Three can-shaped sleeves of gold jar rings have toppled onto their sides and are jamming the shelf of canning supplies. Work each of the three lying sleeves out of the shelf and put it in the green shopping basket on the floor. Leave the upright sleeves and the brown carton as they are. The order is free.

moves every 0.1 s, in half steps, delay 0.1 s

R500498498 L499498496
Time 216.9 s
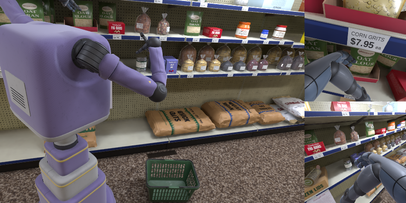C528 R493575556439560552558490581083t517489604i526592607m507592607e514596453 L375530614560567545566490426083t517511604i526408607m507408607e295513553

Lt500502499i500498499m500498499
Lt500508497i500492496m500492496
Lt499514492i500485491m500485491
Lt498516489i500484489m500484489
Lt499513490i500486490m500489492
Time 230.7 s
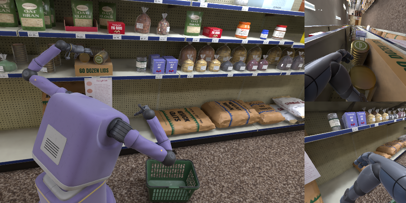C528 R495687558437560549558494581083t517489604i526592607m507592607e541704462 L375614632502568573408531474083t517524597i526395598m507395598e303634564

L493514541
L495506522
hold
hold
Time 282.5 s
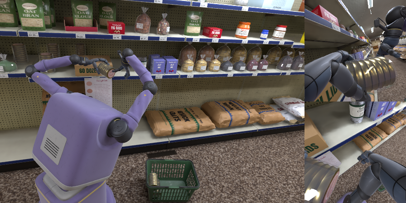C528 R449626587435576498557551564083t517473594i526608596m507608596e505621523 L420625601571570499446554435083t518511604i526412607m507412607e307630568

R470442492507496503500e461456482
R482462494e475474489
R493482495
hold
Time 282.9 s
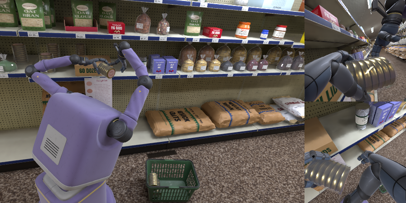C528 R445617586434575499556550566083t517473594i526608596m507608596e499614520 L419624601571570499446554435083t518511604i526412607m507412607e306629568

hold
R502498498502500500500
hold
R498500498
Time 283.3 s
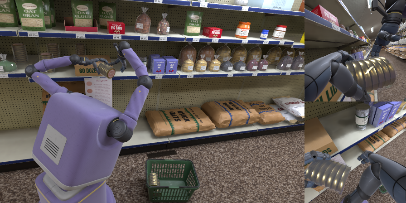C528 R445618587434575499556550567083t517473594i526608596m507608596e499614520 L419625601571570499446554435083t518511604i526412607m507412607e306629568

R485512507500498502500e495504505
R472524514500496502500e487500507
R462526514502496502500e481496508
R457522511e477494505
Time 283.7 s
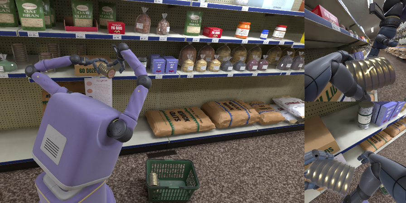C528 R439622590433575498554550568083t517473594i526608596m507608596e496614520 L419625601571570499446554435083t518511604i526412607m507412607e306629568

R461516509e474492504
R469512507e476492501
R484504501
hold
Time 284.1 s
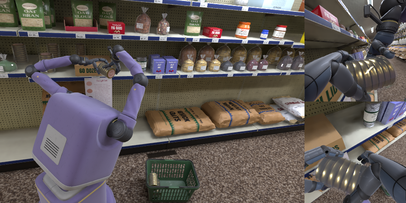C528 R433625592433574498554550568083t517473594i526608596m507608596e492612520 L419625601571570499446554435083t518511604i526412607m507412607e306629568

hold
Li500533498
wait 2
R501498496
R501500496
hold
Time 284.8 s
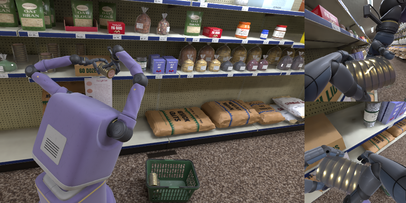C528 R433625592433574498554550568083t517473594i526608596m507608596e492612520 L419625601571570499446554435083t518511604i526412607m507412607e307630568

R501498496
hold
Rt500501500i500499501m500499501
Rt500507505i500488508m500488508
Rt500512507
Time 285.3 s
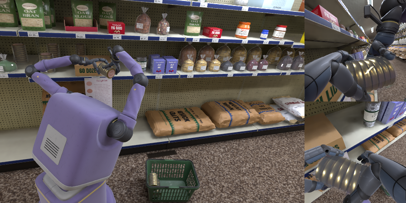C528 R433625591433574498554550568083t517474595i526606598m507606598e492612520 L419625601571570499446554435083t518511604i526412607m507412607e307630568

Ri500487508m500487508
Rt500507504i500488504m500488504
Rt500504503i500488503m500501500
Rt500503503i500488502m500502499
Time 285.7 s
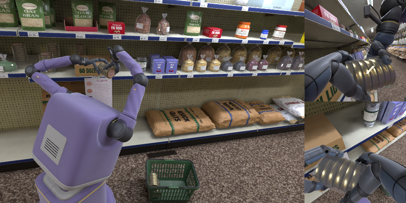C528 R433625592433575499554549568083t517485602i526592605m507592605e492612520 L419625601571570499446554435083t518511604i526412607m507412607e306630568

Rt500505503i500502500
Rt500511503
Rt500512503
Rt500514503i500489502m500495501
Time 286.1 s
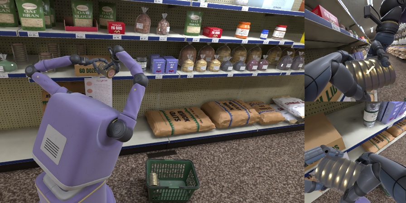C528 R433625591433574498554549568083t517494605i526596605m507596605e492612520 L419625601571570499446554435083t518511604i526412607m507412607e307630568

Rt500525503i500478503m500486503
Rt501536501i500469502m500481503
Rt501536500i500471501
Rt501539500i500468501m500480503
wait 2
Lt496480503i500524501m501514502
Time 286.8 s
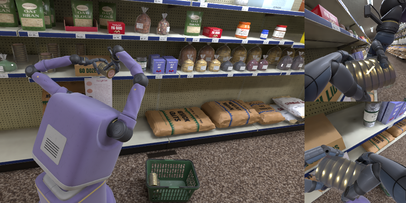C528 R433625591433575499554549569081t517496606i526593606m507593606e492612520 L419625601571571499446553435083t518511604i526412607m507411607e307630568

Lt499494502i500507501m500504501
Lt500501500i500499500m500499500
Lt500503499i500497499m500497499
Lt501503499i500495498m500494498
Lt500510494i500485491m500483489
Lt504513490i500487492m500483489
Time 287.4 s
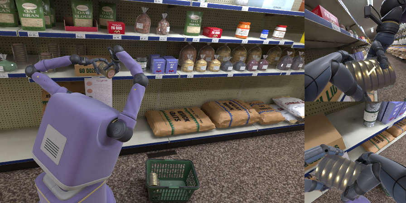C528 R433625591433574499554549568081t518496606i526593606m507593606e492612520 L419624601571570499446554435083t518516602i526408606m507408606e306630568

Lt499512490i500491494m500490493
Lt498507492m500497498
Lt496502496
Rt498538499 Lt497499498m500500501
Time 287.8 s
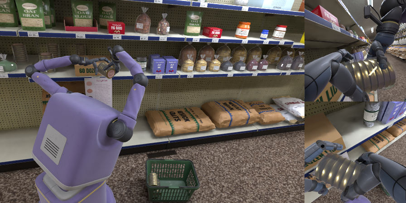C528 R433626591433574498554550568081t519496606i526593606m507593606e492612520 L419624601571570499446554435083t518530591i526395598m507395598e307630568

Lt497499499
Lt498499499
hold
Lt499501498
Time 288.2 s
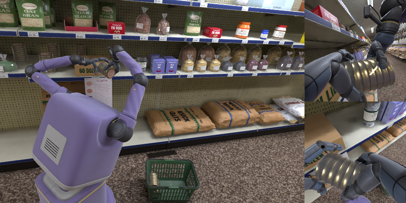C528 R433626592433574499554550568081t519497606i526593606m507593606e492612520 L419624601571570499446554435083t514529591i526395598m507395598e307630568

Lt500502498
hold
Rt496537499 Lt501503498
Lt502502498
Lt502502498
hold
hold
hold
hold
Lt501501499
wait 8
Rt496537499m501479502 Lt500501500
hold
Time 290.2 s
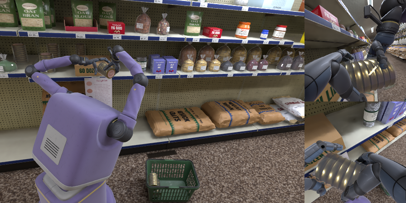C528 R433625591433574499554550568081t518497606i526593606m507593606e492612520 L419624601571570499446554435083t516531589i526395598m507395598e306630568

Lt499501499
Lt499501499
Lt498501499
Lt498501499
hold
Lt498500499
Lt500500499
Lt499501498
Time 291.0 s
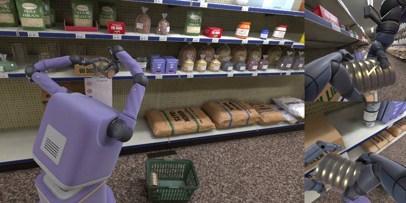C528 R433625592433574499554550568081t517497606i526593606m507593606e492612520 L419624601571570499446554435083t514531590i526395598m507395598e306630568

Lt501501498
Lt501501498
hold
Lt501501499
hold
Lt502501499
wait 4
Lt500501499
hold
hold
R505500495
R530512485
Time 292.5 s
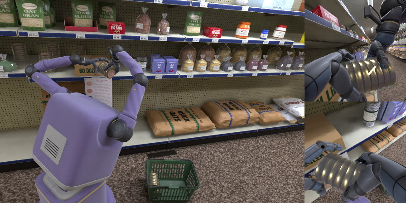C528 R433626591433574499554550568081t517496606i526593606m507593606e493612520 L419624601571570499446554435083t516531589i526395598m507395598e306630568

R554528476 Lt499501499
R570548474498502498500 Lt500498503
R569566479495504497500 Lt501495506
R564580484492508493500e561526480
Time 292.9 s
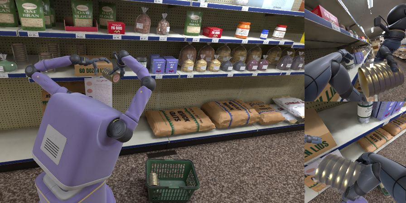C528 R446636587434575498555550567081t516496606i526593606m507593606e508616515 L420625601571570499446554435083t516529592i526395598m507395598e307630568

R561588487492508493500t499537500 Lt501496504
R559590487492508493500
R558592485492510493500 Lt500498501
R558592485492510492500
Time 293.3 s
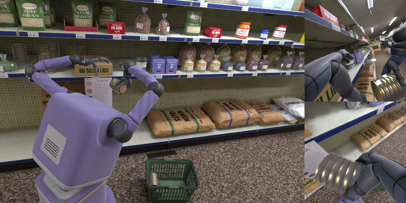C528 R459656585438578498562551560081t516496606i526592606m507592606e519622512 L420625601571570499446554435083t517525596i526395598m507395598e307630568

R558590483492510492500e538528486
R558590483492510493500
R555590482494510493500
R555592482494510493500
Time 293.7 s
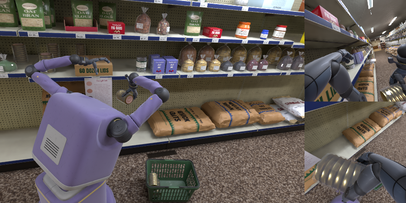C528 R472677581442581498569550552081t516496606i526592606m507592606e527628509 L419624601571570499446554435083t517524596i526395598m507395598e306630568

R553592480494510493500t500538500
R553590478495510495500e528534488
R553590478495510495500
R554592476496512493500
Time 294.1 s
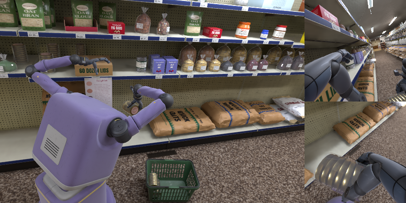C528 R482695578445583499574550545081t516496606i526592606m507592606e532634506 L420625601571570499446554435083t517524596i526395598m507395598e306630568

R552592474496512493500
R551590472496512493500
R551590472497510495500e519540492
R551590472497510495500
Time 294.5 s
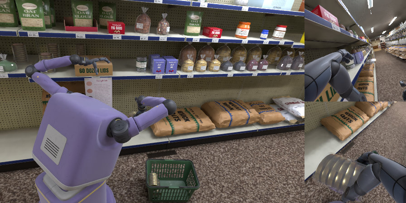C528 R493715573449586501580547537081t516496606i526592606m507592606e537643504 L420624601571570499446554435083t517524596i526395598m507395598e306630568

R551590470496512493500t501538500m500480502
R550592468496514493500
R548590467496512493500
R550590466498512490500e509548496
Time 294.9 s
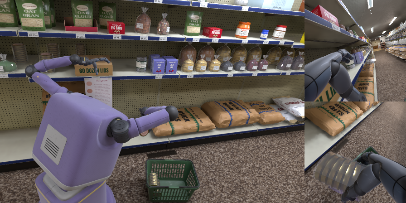C528 R506739566454589503586544527081t517496606i526592606m507592606e542655501 L420625601571570499446554435083t517524596i526395598m507395598e306630568

R548590465498512490500e512560489
R547588463498512490500e514572480
R549590461498514490500e512582473
R547588461500514490500e509578474
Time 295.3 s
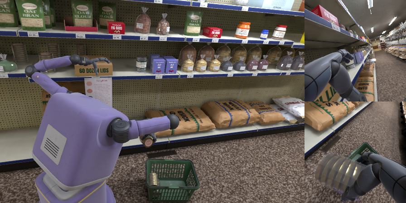C528 R517759558461592505591538518081t517496606i526592606m507592606e545669497 L420624601571570499446554435083t517524596i526395598m507395598e306630568

R546588459499512488500
R546588457499512488500e499568478
R544584458499512488500e494570473 L500496498500500500500
R545586453499514486500e491564479
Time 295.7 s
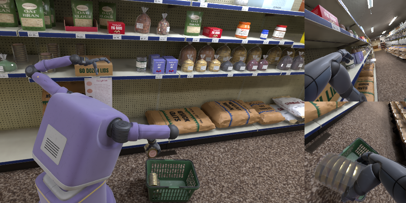C528 R527779549469595507595530509081t517496606i526592606m507592606e545683491 L420624601571570499446554435083t517524596i526395598m507395598e306630568

R545586453501514485500
R543586452501512485500
R544582449500512484500
R543582445500514482500 L497498497
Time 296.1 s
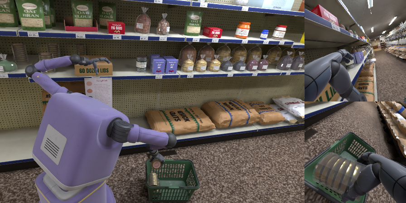C528 R537798539481598509598519500081t517496606i526592606m507592606e542695488 L420624601571570499446554435083t517524596i526395598m507395598e307629568

R541584446500514484500
R541584446502512483500
R536572451502510483500
R520540469
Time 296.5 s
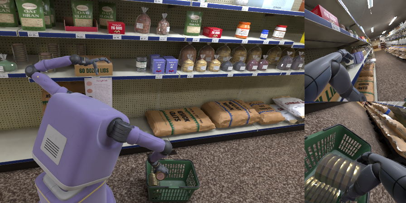C528 R546816527494599511599507491081t517496606i526592606m507592606e536708486 L420625601571570499446554435083t517524596i526395598m507395598e306630568

R506510489
hold
R500496500500502500500
hold
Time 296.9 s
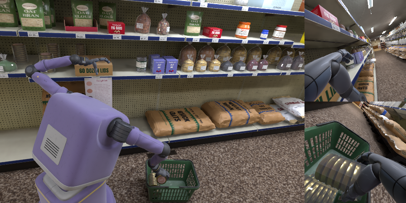C528 R547818526496599511599505490081t517496606i526592606m507592606e535710485 L420625601571570499446554435083t517524596i526395598m507395598e306630568

hold
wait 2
R498496500 L498498498
R498496502 L496498499
hold
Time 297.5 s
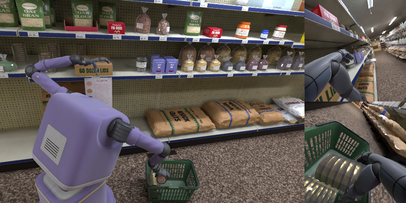C528 R547818527496599511599505490081t517496606i526592606m507592606e535710486 L419625601571570499446554435083t517524596i526395598m507395598e306630568

hold
R500504500
R507532505
R512566510
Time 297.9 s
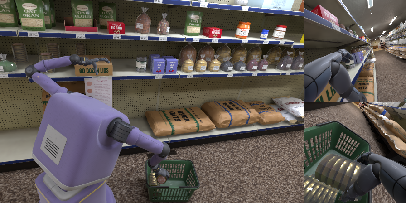C528 R547819527496599511599505490081t517496606i526592606m507592606e535710486 L419625601571570499446554435083t517524596i526395598m507395598e306630568

R515572511
R513560512
R512546510
R508536507
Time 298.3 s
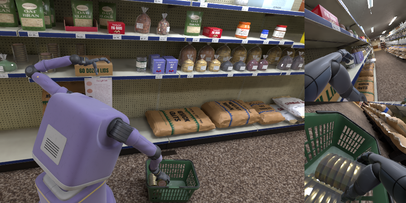C528 R551835530496599511599506489081t518496606i526592606m507592606e519725493 L419625601571570499446554435083t517524596i526395598m507395598e306630568

R502520502
hold
Rt497538499
hold
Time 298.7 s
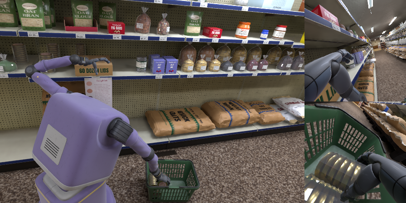C528 R552838530496599512599505489081t519496606i526592606m507592606e512728495 L419625601571570499446554435083t517524596i526395598m507395598e306630568

hold
Rt496529501i500475501m501484502
Rt495520502i501481502m501487502
Rt494512502i501487502m501491502
Rt494507501i501491502m501493502
Rt496505501i501493502m501494502
R496496499t498504501i501494501m501495501
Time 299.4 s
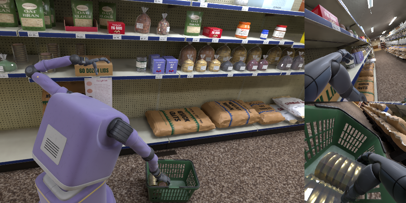C528 R552838530496599511599505489083t516493605i526593606m507593606e512729495 L419625601571570499446554435083t517524596i526395598m507395598e306630568

Rt500503501i501495501m500495501
Rt500503501i501496501m500496501
Rt500503501i501497501m500497501
Rt500502500i500499500m500498500
Rt499500500i500499500m500499500
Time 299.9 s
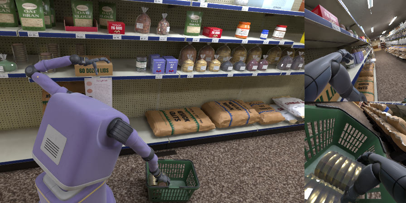C528 R552838530496599511599505489083t517491605i526594606m507594606e512729495 L419625601571570499446554435083t517524596i526395598m507395598e306630568

Rt499498499i500502499m500502499
Rt499495498i500504497m500504497
Rt500487494i500509494m500510494
Rt500489494i500509493m500507495
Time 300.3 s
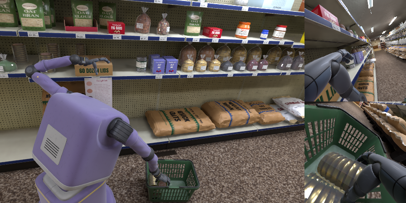C528 R551838530496599511599506490083t516487603i526599603m507599603e512729495 L419625601571570499446554435083t517524596i526395598m507395598e306630568

Rm500503498
Rt499499499i500499500
Rt501500500
Rm500498501
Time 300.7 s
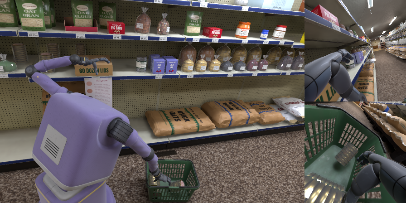C528 R551838530496599511599505490083t516480599i526603600m507603600e512729495 L419625601571570499446554435083t517524596i526395598m507395598e306630568

Rt499500500i500499501m500499501
Rt500500499
hold
Rt501500500
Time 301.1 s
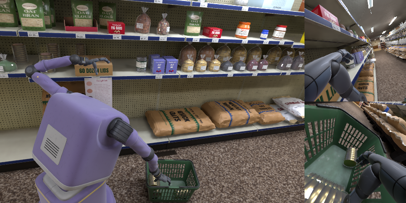C528 R552838530496599511599505490083t516480599i526601601m507601601e512729495 L419625601571570499446554435083t517524596i526395598m507395598e306630568

hold
hold
R497486497
R497470495
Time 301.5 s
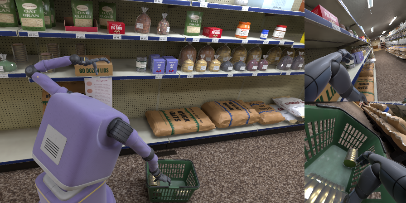C528 R551838530496599511599505490083t517480599i526601601m507601601e514728494 L419625601571570499446554435083t517524596i526395598m507395598e306630568

R495452495e565452490
R493440495500500502500
R498432509506502509500
R507428531516506519500
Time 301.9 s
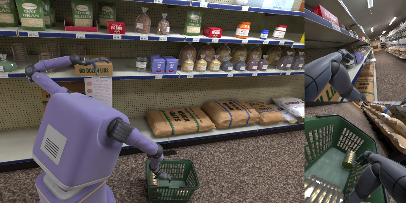C528 R551826530494599513599508489083t517480599i526601601m507601601e529716491 L419625601571570499446554435083t517524596i526395598m507395598e306630568

R514422544522508524500
R517414541522508526500
R518412533519508522500
R518416527516508515500
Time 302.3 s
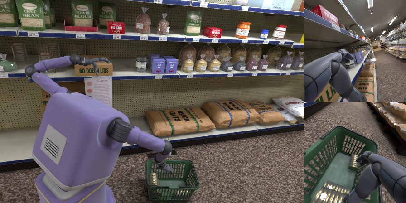C528 R554808540478593529595527485083t517480599i526601601m507601601e540702484 L419625601571570499446554435083t517524596i526395598m507395598e306630568

R515428519510506510500e526452486
R511440514508504508500e519460494
R508460508
R503482503
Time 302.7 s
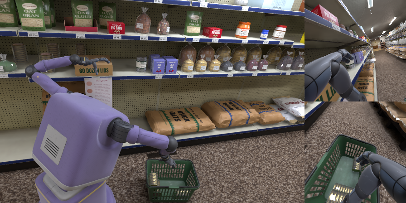C528 R556797543474590535593533484083t517480599i526601601m507601601e544694482 L419625601571570499446554435083t517524596i526395598m507395598e306630568

hold
hold
hold
hold
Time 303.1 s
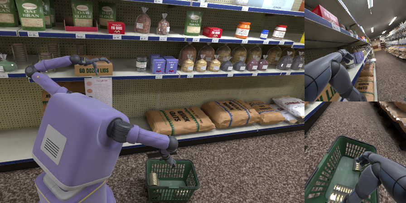C528 R557796543474590535593533484083t517480599i526601601m507601601e545693481 L419625601571570499446554435083t517524596i526395598m507395598e306630568

hold
hold
hold
hold
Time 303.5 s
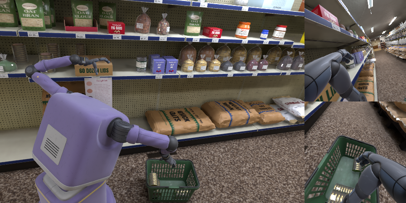C528 R557796544474590535593533484083t517480599i526601601m507601601e545693481 L419625601571570499446554435083t517524596i526395598m507395598e306630568

hold
hold
hold
hold
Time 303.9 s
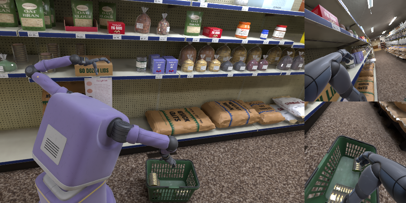C528 R557796543474590535593533484083t517480599i526601601m507601601e545693481 L419625601571570499446554435083t517524596i526395598m507395598e306630568

done
